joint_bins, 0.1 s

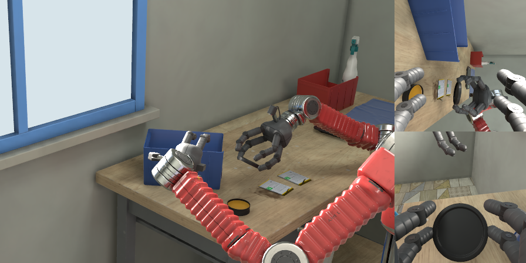R joints 52 16 -51 102 71 -58 69, 503 146 1026, 14 88 -46, 99 -15 2, 56, tips 18 -36 147, 18 36 147, -18 41 147, -18 -42 147. L joints 20 51 8 95 -67 76 -61, 532 347 1074, 44 -85 -28, 5 -29 96, 86, tips 18 51 147, 18 -51 147, -18 -51 146, -18 52 147. Torso joints 445. Camera -465 1536 1773, 60 -71 -37, -75 -66 6

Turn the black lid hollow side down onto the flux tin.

134 123 122 121 128 118 128 114 128 128 128 128 128 128 128 128 128 128 128 128 135 132 123 124 125 135 119 176 128 128 128 128 128 128 128 128 128 128 128 128 128
